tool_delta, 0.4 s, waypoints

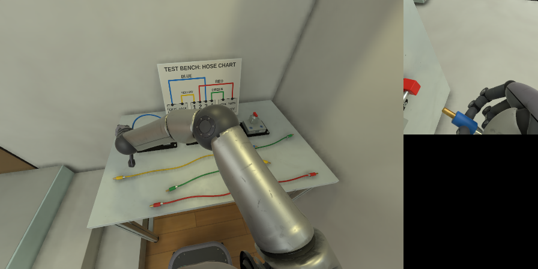R -296 453 414, 12 68 72, -95 -14 29, 3, tips 16 27 91, 18 48 92, 6 38 53, -9 36 47. Base. Camera 581, 0 74 67, 100 0 0

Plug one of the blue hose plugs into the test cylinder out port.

R500489540495477477497t502512494i500490494m500500500r500500500 B500500500
